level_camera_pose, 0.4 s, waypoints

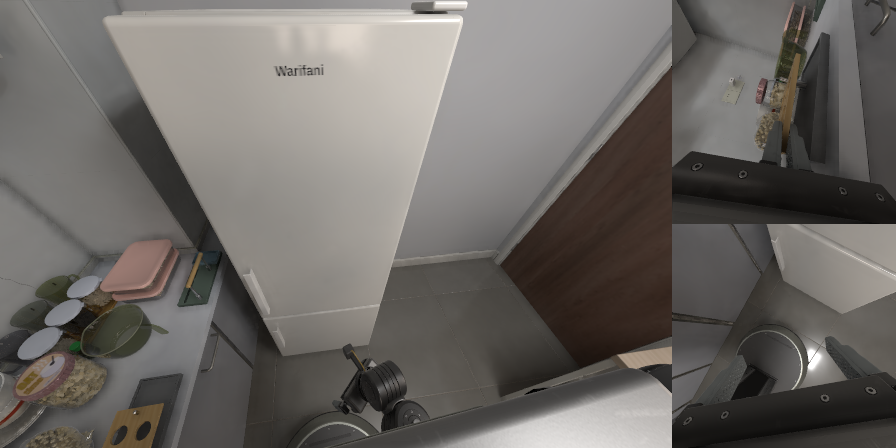R 39 774 141, -30 94 17, 63 5 78, 110. L -462 776 -35, -80 0 60, 3 100 4, 8. Base. Camera 976, 0 70 72, 100 0 0
R510693285470594517563505578110 L385694241420500560503600504008 B500500500

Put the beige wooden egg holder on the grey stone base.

R510694285 L384694241420500560503600504034
